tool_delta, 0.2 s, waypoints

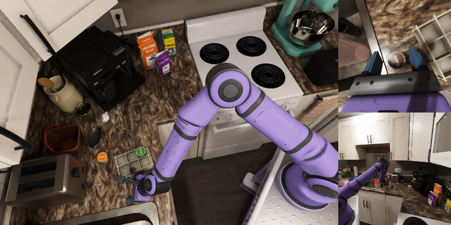R -229 887 148, -66 75 -1, -2 0 100, 66. Camera 950, -7 86 51, 100 8 0

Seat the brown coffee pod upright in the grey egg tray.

R492501508500500500500
